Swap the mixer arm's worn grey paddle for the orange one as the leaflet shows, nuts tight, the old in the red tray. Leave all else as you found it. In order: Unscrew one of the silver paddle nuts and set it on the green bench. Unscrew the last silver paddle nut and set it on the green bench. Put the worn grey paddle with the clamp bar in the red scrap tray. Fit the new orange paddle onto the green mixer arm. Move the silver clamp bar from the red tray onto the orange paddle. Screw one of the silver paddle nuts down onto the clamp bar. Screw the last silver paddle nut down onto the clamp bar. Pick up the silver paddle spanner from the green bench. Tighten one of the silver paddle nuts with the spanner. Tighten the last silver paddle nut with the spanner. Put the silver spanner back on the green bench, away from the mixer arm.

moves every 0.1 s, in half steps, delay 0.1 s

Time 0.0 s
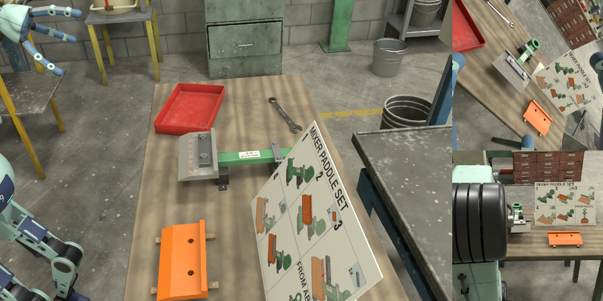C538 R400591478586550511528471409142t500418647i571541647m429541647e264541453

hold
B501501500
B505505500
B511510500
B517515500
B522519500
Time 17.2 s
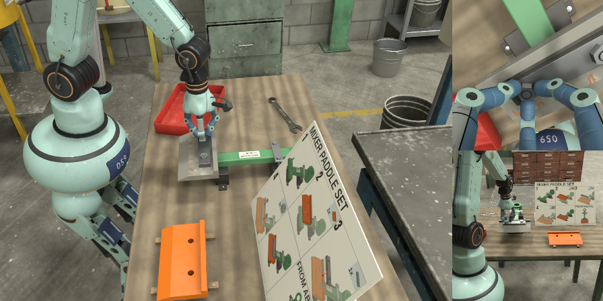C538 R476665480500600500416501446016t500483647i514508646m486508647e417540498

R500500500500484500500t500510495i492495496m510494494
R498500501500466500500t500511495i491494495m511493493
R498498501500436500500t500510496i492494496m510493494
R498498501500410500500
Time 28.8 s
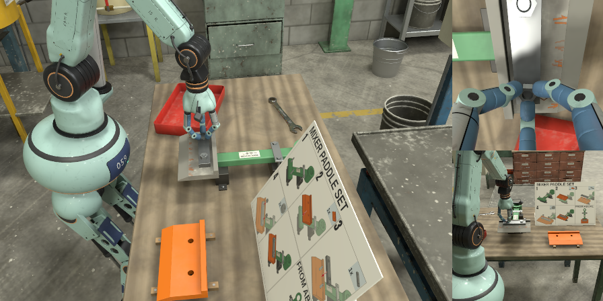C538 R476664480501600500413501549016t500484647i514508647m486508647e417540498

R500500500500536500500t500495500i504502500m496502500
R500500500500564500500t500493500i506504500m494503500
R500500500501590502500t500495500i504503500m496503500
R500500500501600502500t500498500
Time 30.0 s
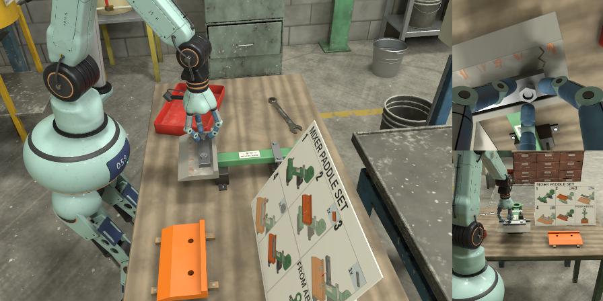C538 R476664480500600500581500558029t500477647i520511647m480512647e417540498

R500500500501604502500
R500500500501602502500
R500500500500602500500
R500500500500604500500
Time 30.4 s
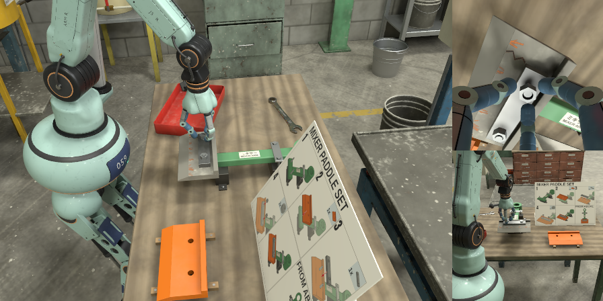C538 R476664480499600500599501484029t500477647i520511647m480512647e417540498

R500500500500604500500
R500500500500606500500
R500500500500602500500
R500500500503604500500
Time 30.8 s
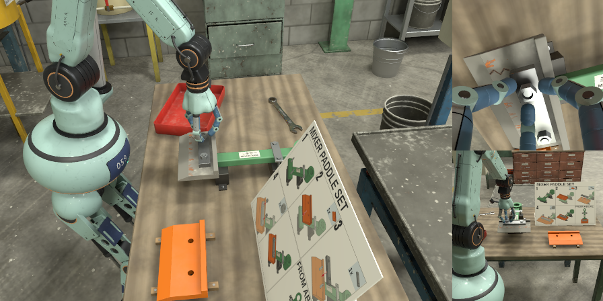C538 R476664480500600500566500425029t500477647i520511647m480512647e417540498

R500500500503604500500
R499500498500602500500
R500500500500604500500
R498500501500604500500
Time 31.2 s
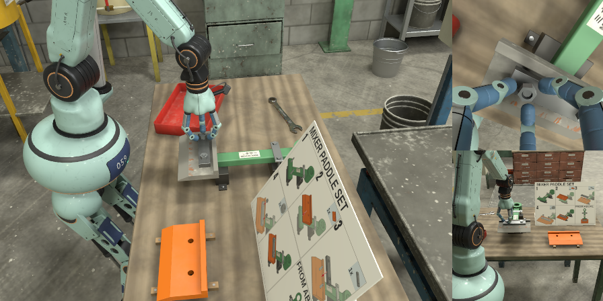C538 R476664480500600501485501401029t500477647i520511647m480512647e417540498

R500500500500606500500
R500500500500602500500
R500500500501596502500
R500500500501560502500
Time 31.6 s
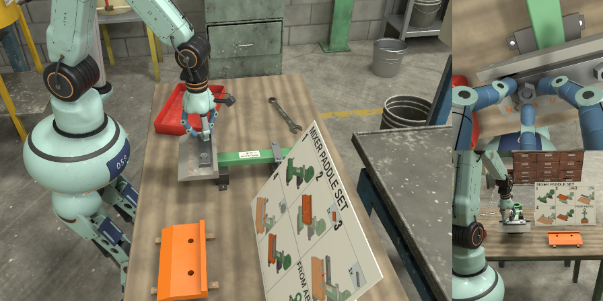C538 R476664480500600500421500439029t500477647i520511647m480512647e417540498

R500500500500522500500
hold
hold
Rt500506500i495498500m504497500
hold
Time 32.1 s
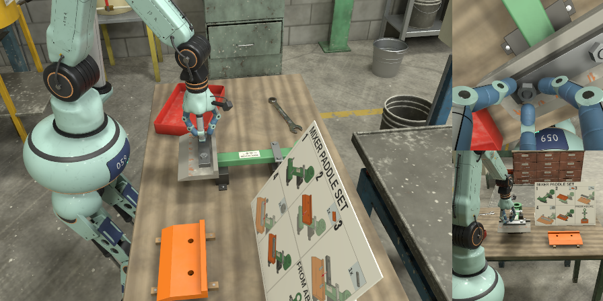C538 R476664480500600500415500447029t500477647i520511647m480512647e417540498

Rt500506500i495497500m505497500
Rt500506500i495497500m505497500
Rt500501500i495497500m505497500
Rt500500499i499499500m505497500
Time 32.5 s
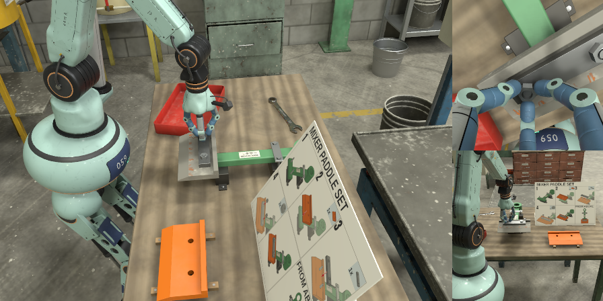C538 R476664480500600500415500447017t500483648i514508647m485508647e417540498

Rt500506497i495497497m504498497
Rt500512495i489494494m510495494
R500500500500498500500t500513495i487493493m511494493
R500500500500484500500i488493493
R500500500500466500500
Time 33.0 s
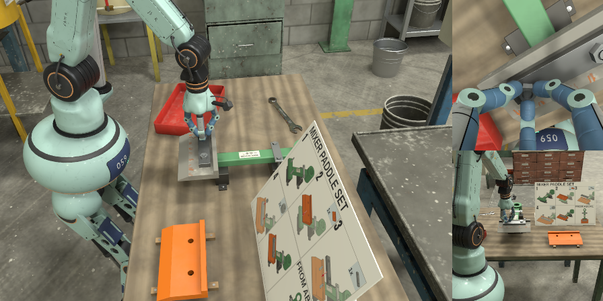C538 R476664480500600500416500446014t500485647i513508647m487508647e417540498

R500500500500436500500i489492493
R500500500500410500500
R500500500499398498500i488491493m512493493
R500500500499394498500t500513494i486490492m514492492
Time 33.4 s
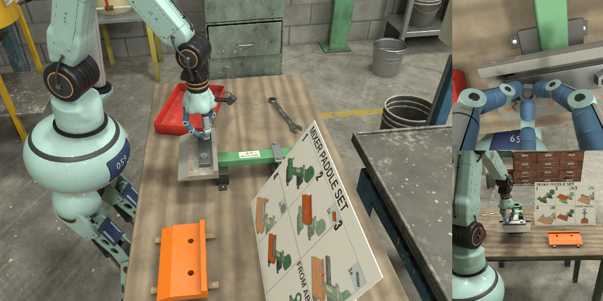C538 R476664480500600500447500415014t500485647i513508646m487508647e417540498

R500500500500396500500t500514494i485489491m516491491
R500500500500398500500t500514493i484489490m516490490
R500500500500398500500
R500500500500396500500
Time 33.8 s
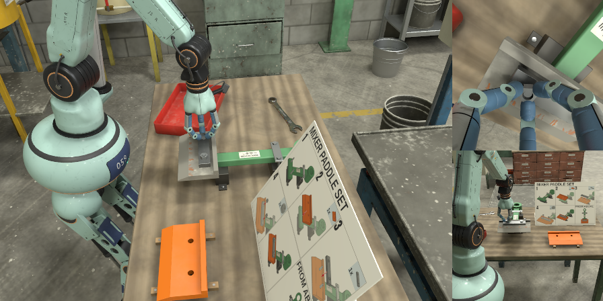C538 R476664480500600501523501403013t500486647i513508647m487508646e417540498

R500500500499394498500
R500500500499396498500
R500500500500396500500
R500500500500394500500
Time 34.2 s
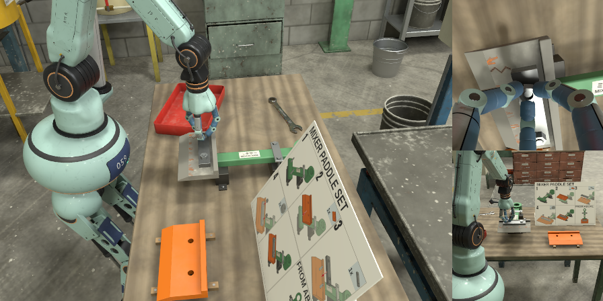C538 R476664480500600500590500456013t500486647i513508647m487508646e417540498

R500500500499396498500
R500500500499396498500
R500500500498394501500
R500500500498394501500
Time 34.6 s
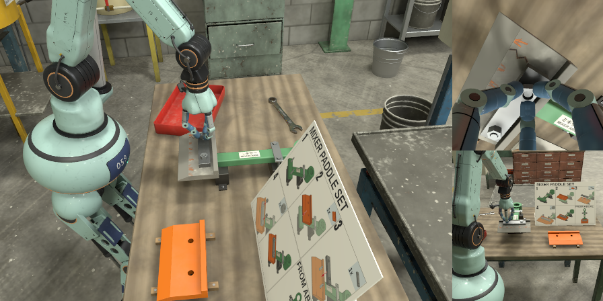C538 R476664480500600500597500522013t500486647i513508647m487508646e417540498

R500500500499394498500
R500500500499394498500
R500500500500396500500
R500500500500396500500
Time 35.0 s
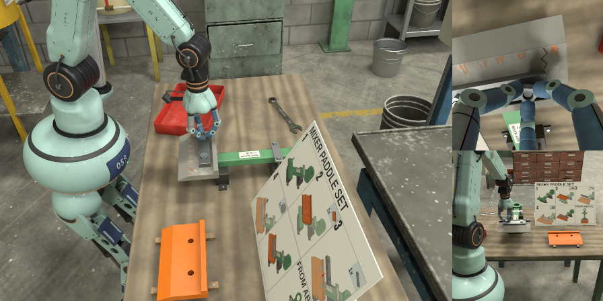C538 R476664480500600499553500585013t500486647i512508647m487508646e417540498

R500500500500394500500
R500500500499396498500
R500500500499396498500
R500500500499396498500i485488490m517491490
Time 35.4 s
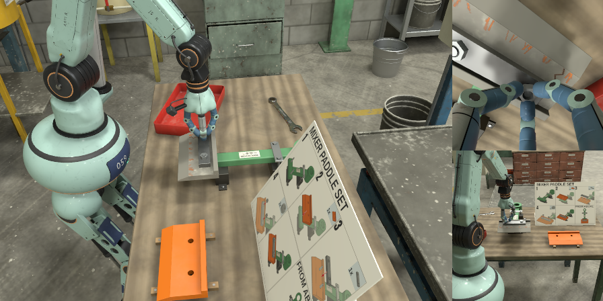C538 R476664480500600500477500597013t500486647i513508647m487508646e417540498

R500500500500396500500
R500500500500402500500
R500500500500440500500
hold
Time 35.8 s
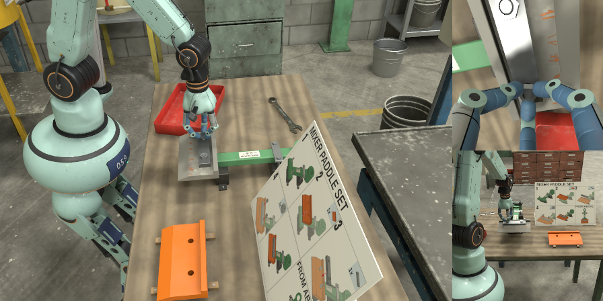C538 R476664480500600500416500555013t500486647i513508646m488508646e417540498

hold
R499500498500500500500
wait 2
R500500500500504500500t500510495i488491493m512492493
R500500500500508500500t500503499i496497498m504497498
